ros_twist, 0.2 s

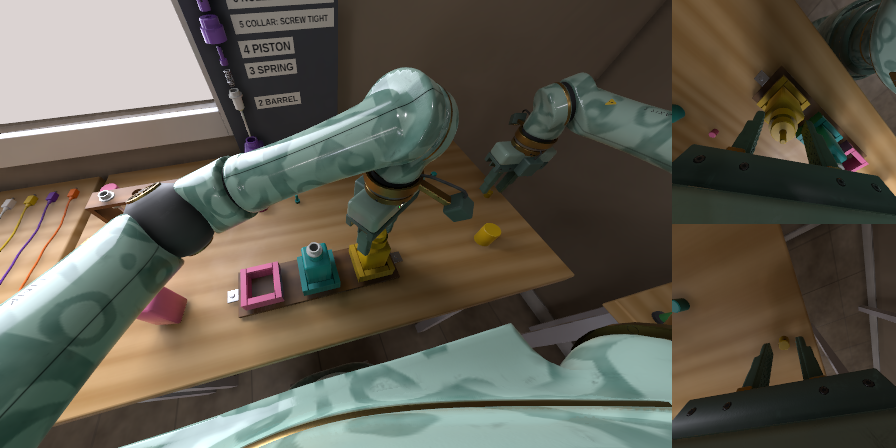R 445 -505 32, 0 1 -100, -15 -99 -1, 33. L 339 -137 113, 0 0 -100, -52 86 0, 53. Base. Camera 159 -19 444, 55 -14 -82, -25 -97 0

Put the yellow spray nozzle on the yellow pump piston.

right_twist: {linear: {x: -0.003, y: -0.002, z: -0.040}, angular: {x: 0.00, y: 0.00, z: 0.00}}
right_gripper: {position: 0.033}
left_twist: {linear: {x: 0.000, y: 0.000, z: 0.000}, angular: {x: 0.00, y: 0.00, z: 0.00}}
left_gripper: {position: 0.053}
cmd_vel: {linear: {x: 0.000, y: 0.000}, angular: {z: 0.00}}
